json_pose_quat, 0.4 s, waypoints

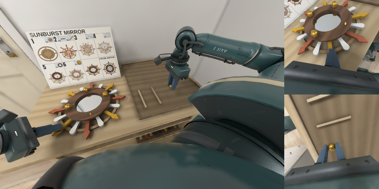R 291 -382 881, 0 0 -100, 93 -36 0, 24. L 422 113 836, 31 -65 -70, -94 -13 -30, 0. Base. Head -37 46. Camera 93 -49 1187, 56 -42 -72, -61 -80 0
{"right": {"position": [0.291, -0.382, 0.881], "rotation": [0.003, 0.824, 0.566, 0.000], "gripper": 0.024}, "left": {"position": [0.422, 0.113, 0.836], "rotation": [0.131, 0.655, -0.648, 0.367], "gripper": 0.000}, "base": [0.000, 0.000, 0.000], "head": [-0.650, 0.799]}

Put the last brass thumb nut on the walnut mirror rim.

{"right": {"position": [0.309, -0.308, 0.881], "rotation": [0.001, 0.586, 0.810, 0.002], "gripper": 0.000}, "left": {"position": [0.422, 0.113, 0.832], "rotation": [0.132, 0.654, -0.653, 0.358]}}
